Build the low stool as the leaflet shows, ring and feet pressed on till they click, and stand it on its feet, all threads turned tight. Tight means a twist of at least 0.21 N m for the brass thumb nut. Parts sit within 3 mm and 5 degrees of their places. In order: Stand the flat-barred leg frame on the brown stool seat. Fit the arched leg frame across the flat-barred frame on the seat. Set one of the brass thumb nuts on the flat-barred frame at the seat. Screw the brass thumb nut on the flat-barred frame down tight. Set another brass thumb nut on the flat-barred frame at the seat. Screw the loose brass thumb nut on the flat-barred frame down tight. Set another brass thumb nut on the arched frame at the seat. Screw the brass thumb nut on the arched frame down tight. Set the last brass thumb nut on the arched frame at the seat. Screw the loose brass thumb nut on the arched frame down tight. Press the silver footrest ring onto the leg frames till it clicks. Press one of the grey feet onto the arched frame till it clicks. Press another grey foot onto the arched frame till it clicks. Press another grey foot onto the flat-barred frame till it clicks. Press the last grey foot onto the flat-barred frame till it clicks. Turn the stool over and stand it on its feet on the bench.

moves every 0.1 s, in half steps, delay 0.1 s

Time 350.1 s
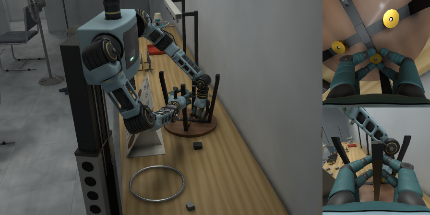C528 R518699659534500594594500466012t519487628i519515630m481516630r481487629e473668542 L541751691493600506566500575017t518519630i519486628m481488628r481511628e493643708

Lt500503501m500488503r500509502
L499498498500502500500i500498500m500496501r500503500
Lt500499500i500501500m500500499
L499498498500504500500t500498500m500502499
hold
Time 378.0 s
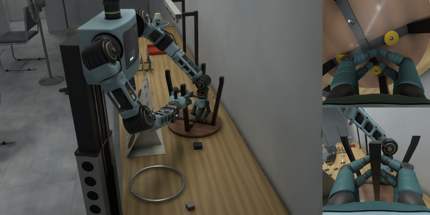C528 R518699659535500594594500465012t519486630i519514629m481514629r481486630e472668542 L542751692494600507578500563003t518513627i519494624m481486628r481513629e494643708

Lt500506503i500489504m500491503r500509503
L499498498500506500500t500501501m500494502
Lt500499500m500499500r500502500
L496498502500504500500i500501500r500500499
Li500501500r500499499
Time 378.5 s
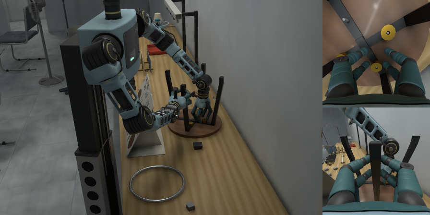C528 R518699659535500594594500465012t519486629i519514629m481514629r481486630e472668542 L543751691495600507582500558033t518525631i519475631m481476632r481524632e494643708

Lt500499500
Li500501500
Lt500499500
Lt500499500i500501500
Lt500499500i500501500
Lt500502500i500498500m500497500r500503500
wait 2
Lr500501500
L497494499
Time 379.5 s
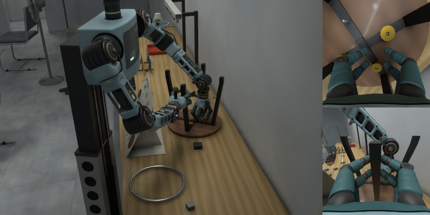C528 R518699659535500594594500465012t519486629i519514629m481514629r481486630e472668543 L543751691495600507582500557034t518525631i519475631m481475631r481526631e494643708

L497488499
L497478499
L497470499
L497470499
hold
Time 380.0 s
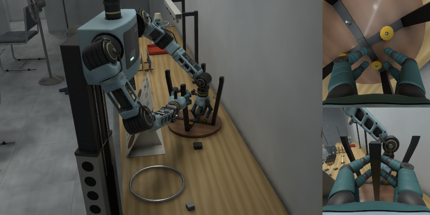C528 R518699659535500594594500465012t519486629i519514629m481514629r481486630e472668543 L543748691495600508582500557035t518526631i519475631m481474631r481526631e494641709

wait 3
Rt499536475i500452453m500452455r500548443
hold
hold
L498498496502484499500
L498498492502466499500
